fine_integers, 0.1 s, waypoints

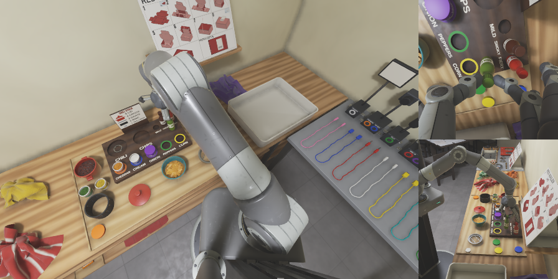R 585 407 190, 0 0 -100, 97 25 0, 16, tips 0 -21 175, 30 99 175, 0 18 178, -30 94 176. Base. Camera 7 159 922, 51 2 -86, 4 -100 0
58478,40670,18960,19279,24785,-76,1642,0,-2132,17542,3034,9881,17503,0,1840,17788,-3034,9423,17624,0,0,0

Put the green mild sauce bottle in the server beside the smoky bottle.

58182,47827,18806,20093,24185,-31,193,0,-1433,17284,3034,9938,17474,0,632,17366,-3034,9404,17630,-1,1,4
